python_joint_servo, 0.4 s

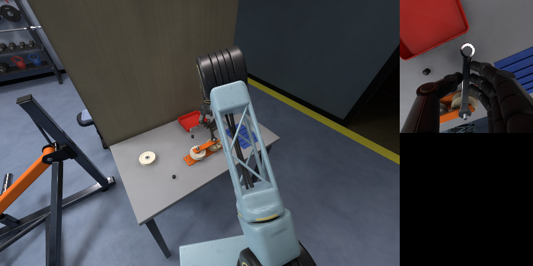R joints -13 45 -17 84 10 54 85, 825 1 76, -1 -7 -100, -2 -100 7, 10, tips 0 -19 175, 30 15 178, 0 15 178, -30 15 178. Torso joints 483. Camera 22 191 789, 72 -11 -69, -15 -99 0
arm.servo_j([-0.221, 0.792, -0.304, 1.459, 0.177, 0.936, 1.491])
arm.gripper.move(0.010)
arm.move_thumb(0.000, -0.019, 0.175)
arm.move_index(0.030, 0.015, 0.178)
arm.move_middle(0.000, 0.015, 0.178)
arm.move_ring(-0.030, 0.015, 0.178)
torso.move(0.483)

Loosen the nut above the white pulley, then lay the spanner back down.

arm.servo_j([-0.217, 0.823, -0.313, 1.390, 0.188, 0.978, 1.529])
arm.gripper.move(0.000)
arm.move_thumb(0.000, 0.010, 0.161)
arm.move_index(0.030, -0.004, 0.170)
arm.move_middle(0.000, -0.004, 0.170)
arm.move_ring(-0.030, -0.004, 0.169)
